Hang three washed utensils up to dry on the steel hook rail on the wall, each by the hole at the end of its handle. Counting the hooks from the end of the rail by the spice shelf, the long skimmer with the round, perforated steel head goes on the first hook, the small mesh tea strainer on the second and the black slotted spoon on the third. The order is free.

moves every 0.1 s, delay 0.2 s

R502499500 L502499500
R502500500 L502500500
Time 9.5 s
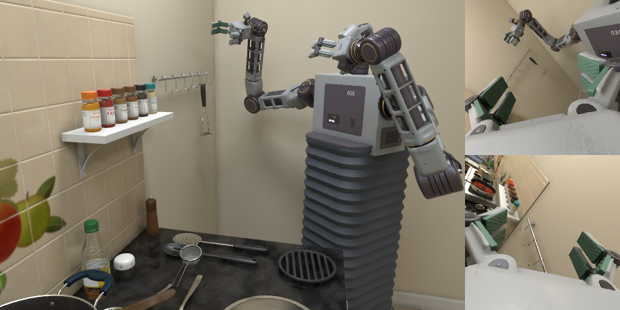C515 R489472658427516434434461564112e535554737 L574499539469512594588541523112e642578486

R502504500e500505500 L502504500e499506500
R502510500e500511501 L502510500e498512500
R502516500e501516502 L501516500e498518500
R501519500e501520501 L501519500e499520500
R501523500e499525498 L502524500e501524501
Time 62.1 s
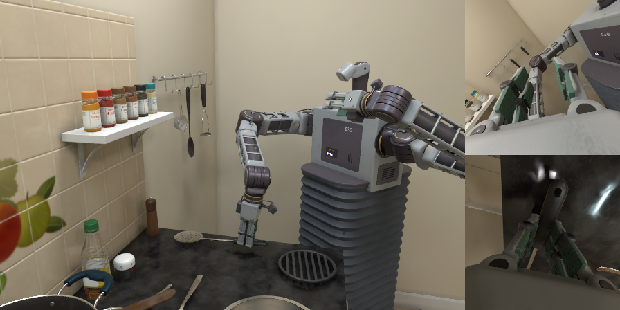C515 R512646534486599504464498407023e519563631 L580533528469512594588541523046e686575479

R493461510497523502500
R492460511497523502500
R492460512497523502500e502478509
R492461514497523502500
R491461514497524502500
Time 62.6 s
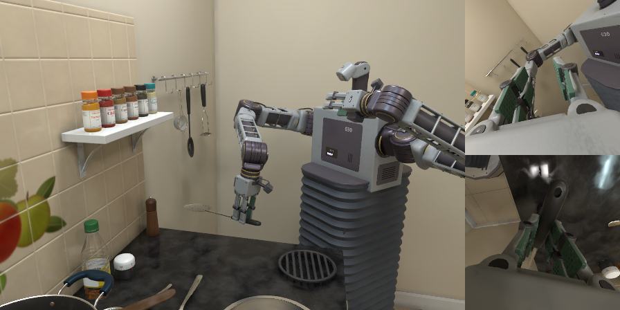C515 R508626538485599504429492430023e518551637 L580533528469512594588541524046e686576479

R490462515496523502500
R488463516496523502500
R489463516497523502500
R488463516497523502500
R488464517496523503500
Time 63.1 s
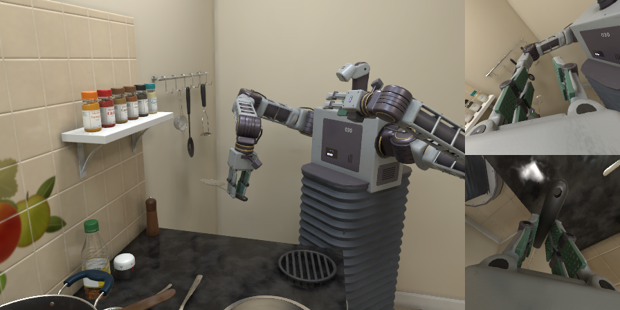C515 R502606546483599504406486469023e518542645 L580533528469512594588541524046e686576479

R488464518496523502500
R489463518496523502500
R488464518497523502500
R488464517497523502500
R488463517496524503500e507485506
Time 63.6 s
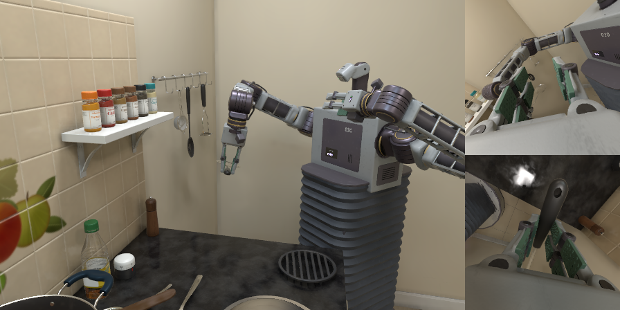C515 R495586554482598504403481513023e519534653 L580533528469512594588541523046e686576479

R488463518496523503500e508484507 Le498499499
R488465518496523502500
R488464518496523502500
R488464518496523502500
R488464518496523503500
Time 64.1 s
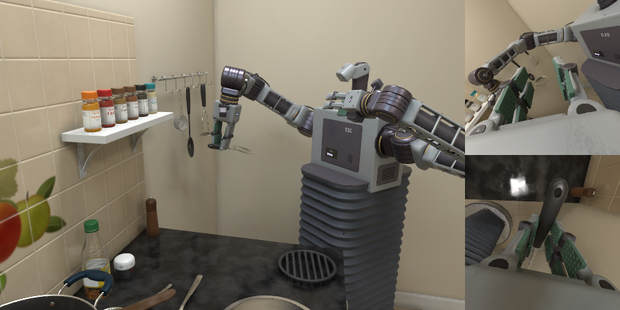C515 R488567563480598505419481556023e523526658 L580533528469512594588541523046e686575479

R488464518495523503500
R488464518495523503500
R486466520495523502500
R485468521496523502500
R483469522496523502500
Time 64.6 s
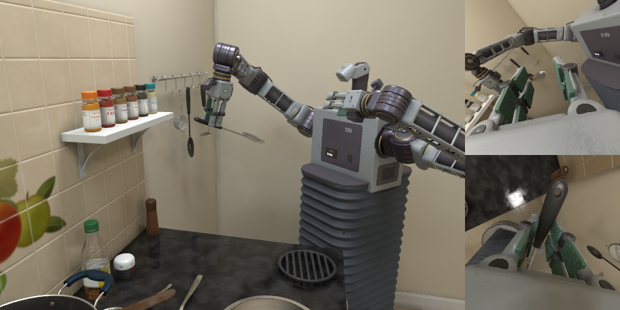C515 R481549572478597506452484586023e526520661 L580533528469512594588541523046e686575479

R482471523495523503500
R481474525495523503500
R479476527495523503500
R478479527495522503500
R478482525496521502500
